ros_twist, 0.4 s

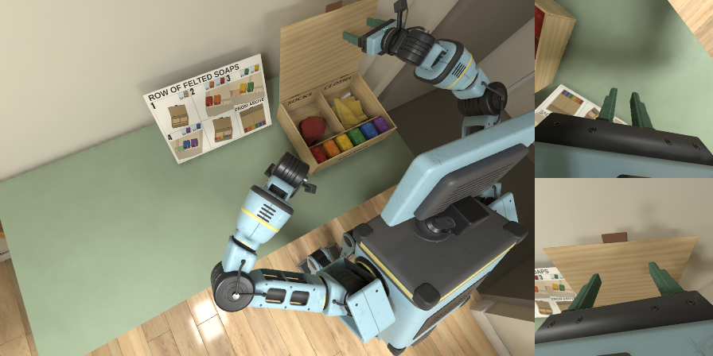R 723 -153 1234, 88 2 -48, 8 -99 10, 84. L 452 276 1045, 15 0 -99, -41 91 -6, 24. Base. Camera 290 486 1868, 22 -23 -95, -49 -87 10

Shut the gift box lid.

right_twist: {linear: {x: 0.098, y: 0.049, z: 0.054}, angular: {x: 0.22, y: -0.31, z: -0.21}}
right_gripper: {position: 0.084}
left_twist: {linear: {x: 0.000, y: 0.000, z: 0.000}, angular: {x: 0.00, y: 0.00, z: 0.00}}
left_gripper: {position: 0.024}
cmd_vel: {linear: {x: 0.000, y: 0.000}, angular: {z: 0.000}}
